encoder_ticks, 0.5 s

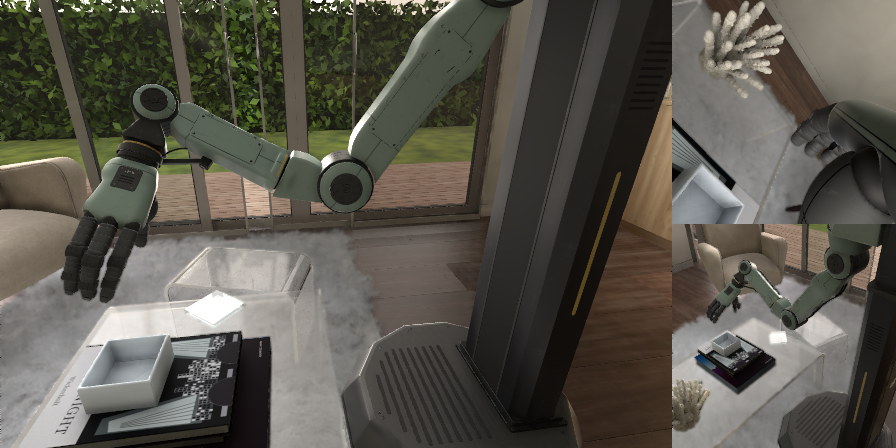R joints 5 28 90 39 -100 -87, 659 77 709, 33 -1 -94, 1 100 0, 115, tips 19 -26 140, 27 138 141, 5 138 142, -16 140 137. Torso joints 414. Camera 395 639 1003, -13 -91 -40, -99 14 -1
2102,2367,3067,2488,910,1053,115,19,-26,140,27,138,141,5,138,142,-16,140,137,414

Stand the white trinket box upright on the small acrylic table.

2102,2368,3077,2489,901,1060,115,20,-26,140,27,138,141,5,139,142,-16,140,137,362
